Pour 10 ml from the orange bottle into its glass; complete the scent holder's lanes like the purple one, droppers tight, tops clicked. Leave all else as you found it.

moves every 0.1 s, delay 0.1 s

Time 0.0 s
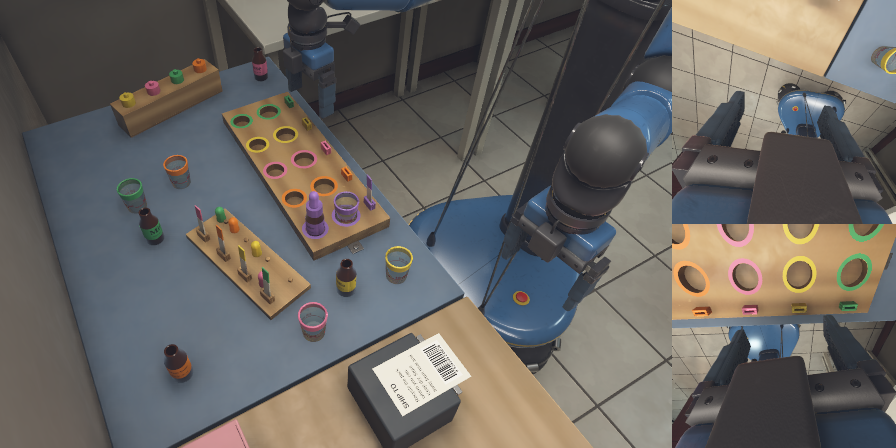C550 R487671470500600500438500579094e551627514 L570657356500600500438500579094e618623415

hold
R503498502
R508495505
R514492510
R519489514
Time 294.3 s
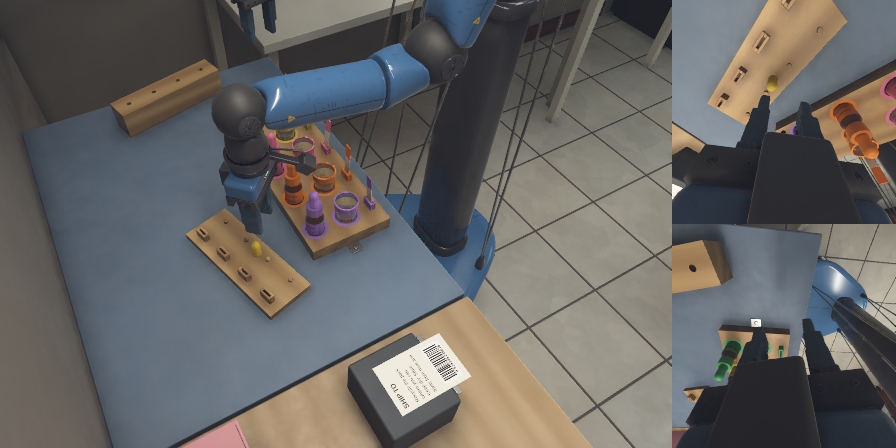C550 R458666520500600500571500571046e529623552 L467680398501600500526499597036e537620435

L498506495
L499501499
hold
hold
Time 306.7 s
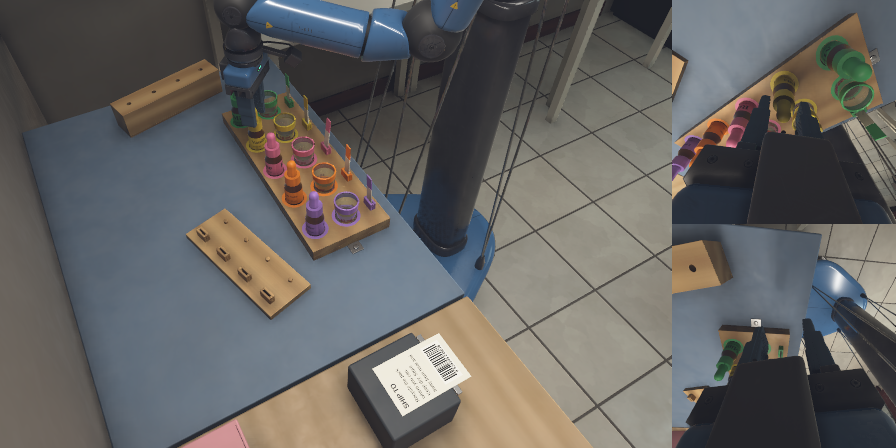C550 R458666520500600500571500571046e529623552 L459674461500600500527500596035e538622453

hold
L500491500
L499481500500500500535
L496473498
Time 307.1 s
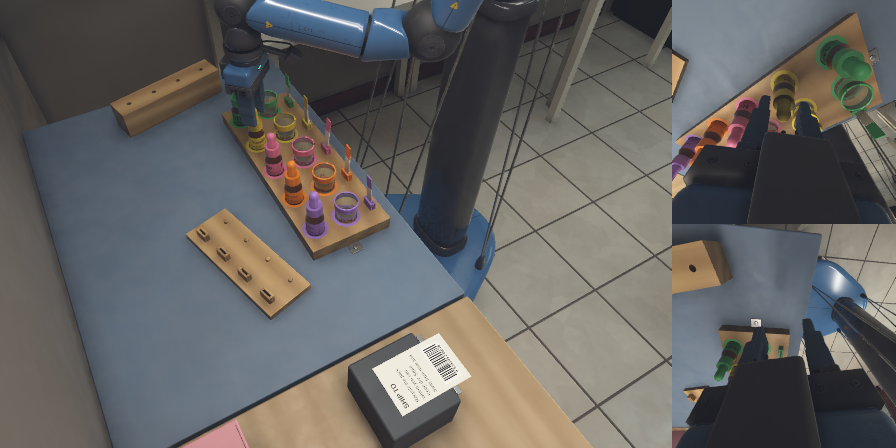C550 R458666520500600500571500571046e529623552 L459673461500600500527500596035e538622453

L492470495
L481480489
L470494483
L463504479
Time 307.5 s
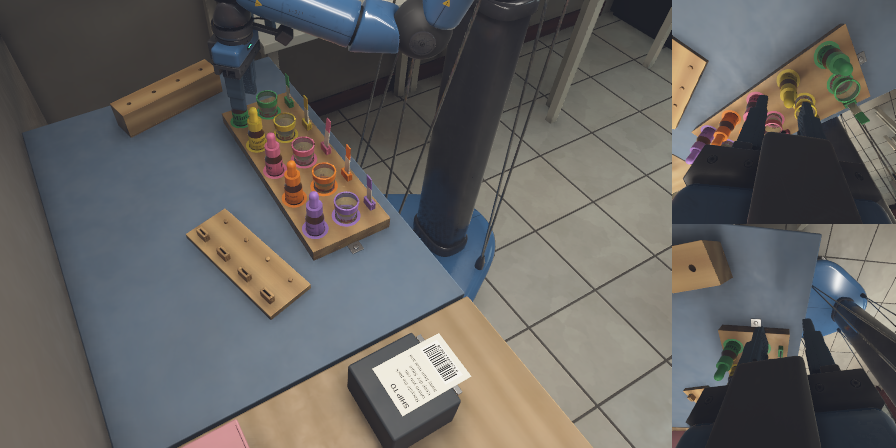C550 R458666520500600500571500571046e529623552 L455662459500600500527500596047e533620452

L462508479
L470507483
L481505489
L492502496
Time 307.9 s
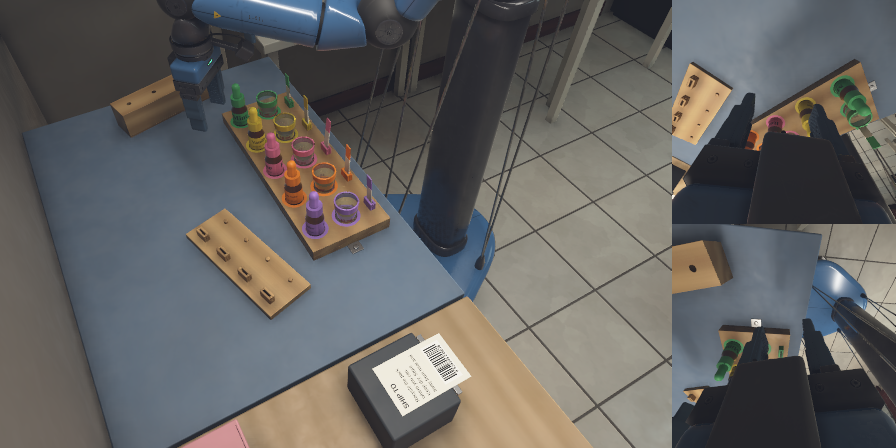C550 R458666520500600500571500571046e529623552 L439665450501600500527500596070e519614450

L499500499
hold
L500500500
hold
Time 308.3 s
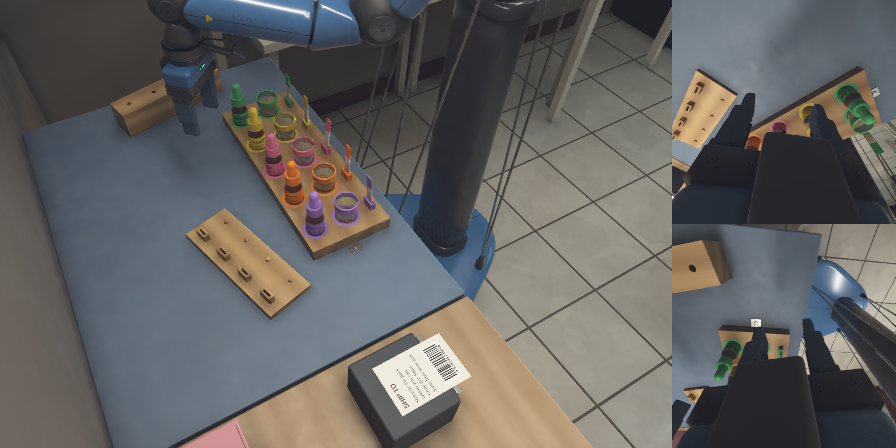C550 R458666520500600500571500571046e529623552 L438665449500600500527500596070e517612449

hold
hold
hold
hold
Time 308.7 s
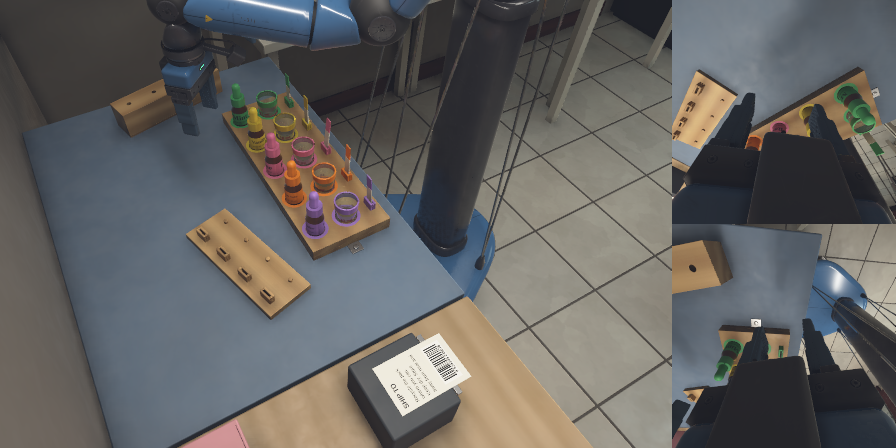C550 R458666520500600500571500571046e529623552 L437665449500600500527500596070e517612450

hold
hold
hold
hold
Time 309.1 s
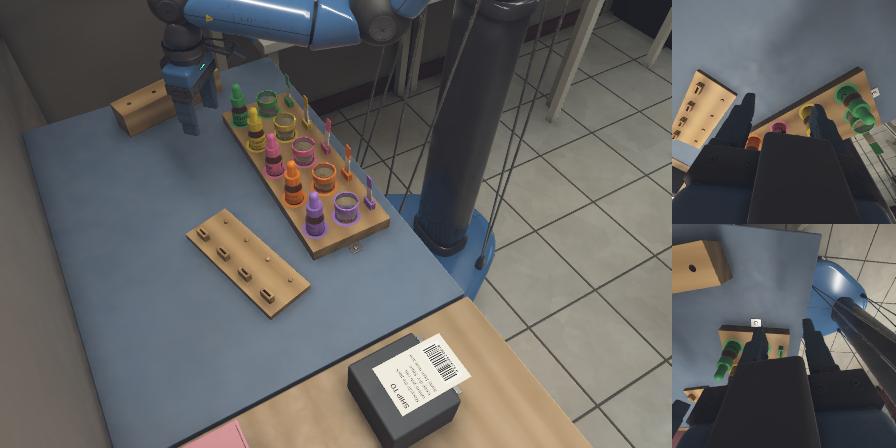C550 R458666520500600500571500571046e529623552 L437665449500600500527500596070e517612450

hold
hold
hold
hold
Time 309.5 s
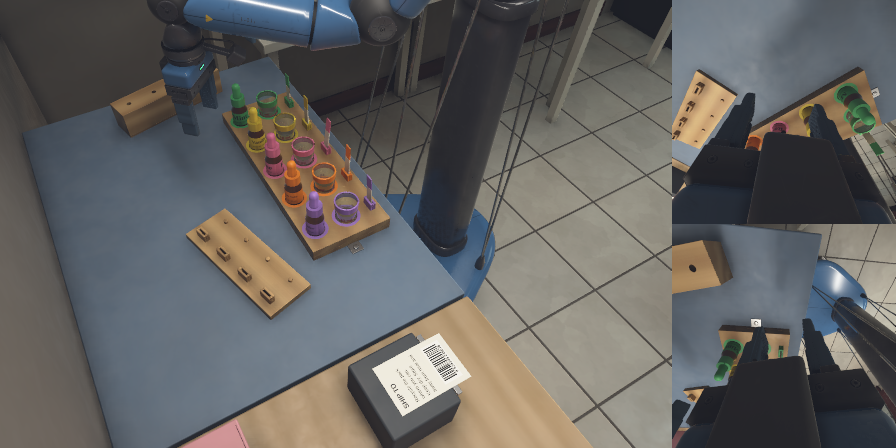C550 R458666520500600500571500571046e529623552 L437665449500600500527500596070e517612450

hold
hold
hold
hold
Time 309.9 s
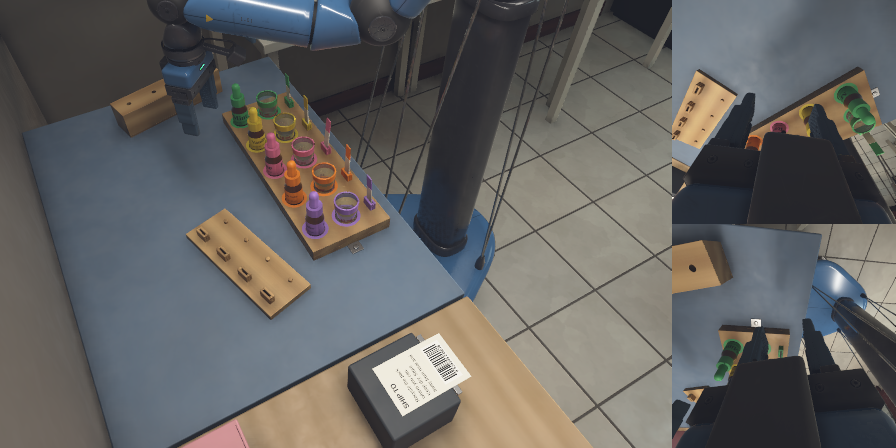C550 R458666520500600500571500571046e529623552 L437665449500600500527500596070e517612450

hold
hold
hold
hold
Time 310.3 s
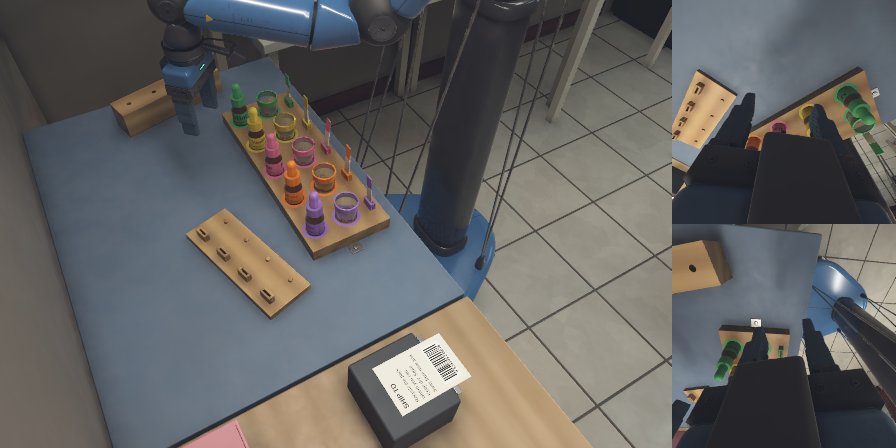C550 R458666520500600500571500571046e529623552 L437665449500600500527500596070e517612450

hold
hold
hold
hold
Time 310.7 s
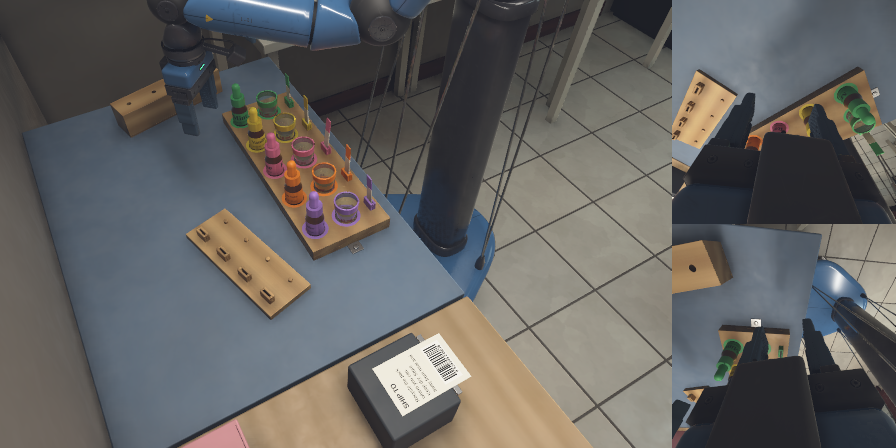C550 R458666520500600500571500571046e529623552 L437665449500600500527500596070e517612450

hold
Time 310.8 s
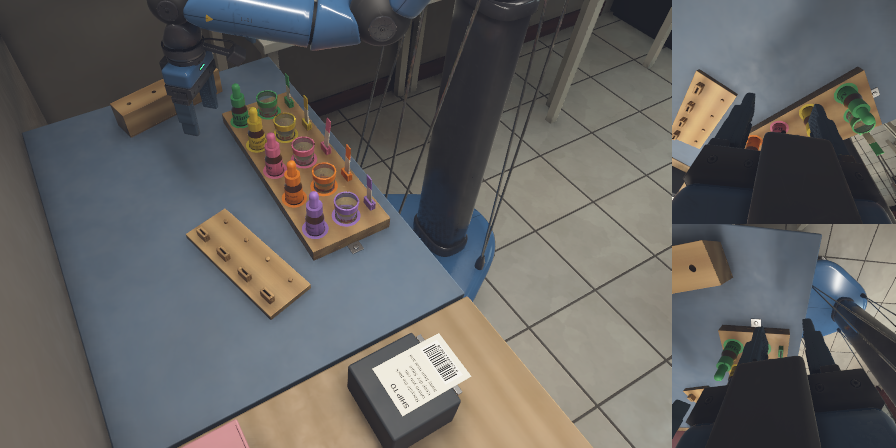C550 R458666520500600500571500571046e529623552 L437665449500600500527500596070e517612450

hold
hold
hold
hold
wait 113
done
